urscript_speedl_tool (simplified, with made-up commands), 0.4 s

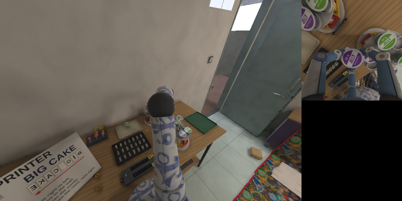R 117 573 604, 1 99 11, 69 8 -72, 41, tips 0 -27 146, 25 15 146, -25 14 146. Base. Camera 769, 0 55 84, 100 0 0

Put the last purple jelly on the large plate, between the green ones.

speedl(in_tool([0.173, 0.199, -0.047, -0.05, 0.06, 0.52]), a=5)
rq_move(208)
set_thumb([0.000, 0.000, 0.000])
set_index([0.000, 0.000, 0.000])
set_middle([0.003, 0.001, -0.001])
set_base([0.000, 0.000, 0.000])
